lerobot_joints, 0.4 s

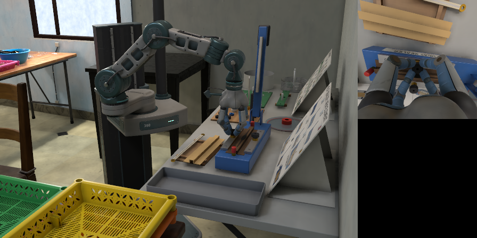R joints 57 -103 40 75 0 66 -45, 472 206 95, 0 0 -100, -4 100 0, 20, tips 0 -19 157, 20 0 156, 0 20 157, -20 0 156. Torso joints 532. Base. Camera 1571 -578 613, -84 43 -33, 46 89 -2
{"j1.pos": 56.5, "j2.pos": -103.5, "j3.pos": 39.6, "j4.pos": 75.0, "j5.pos": -0.4, "j6.pos": 65.5, "j7.pos": -44.9, "grip.pos": 13, "thumb_x.pos": 0.0, "thumb_y.pos": -19.2, "thumb_z.pos": 156.6, "index_x.pos": 19.8, "index_y.pos": 0.0, "index_z.pos": 156.3, "middle_x.pos": 0.0, "middle_y.pos": 20.2, "middle_z.pos": 156.9, "ring_x.pos": -19.7, "ring_y.pos": 0.0, "ring_z.pos": 156.5, "t1.pos": 532.3, "forward.pos": 0.0, "left.pos": 0.0, "turn_left.pos": 0.0}

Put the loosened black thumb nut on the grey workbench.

{"j1.pos": 54.2, "j2.pos": -101.4, "j3.pos": 38.3, "j4.pos": 77.1, "j5.pos": -0.3, "j6.pos": 64.9, "j7.pos": -97.0, "grip.pos": 4, "thumb_x.pos": 0.0, "thumb_y.pos": 3.8, "thumb_z.pos": 143.5, "index_x.pos": -13.8, "index_y.pos": 0.0, "index_z.pos": 134.6, "middle_x.pos": 0.0, "middle_y.pos": -15.3, "middle_z.pos": 133.6, "ring_x.pos": 14.0, "ring_y.pos": 0.0, "ring_z.pos": 134.5, "t1.pos": 532.2, "forward.pos": 0.2, "left.pos": 0.0, "turn_left.pos": 0.0}
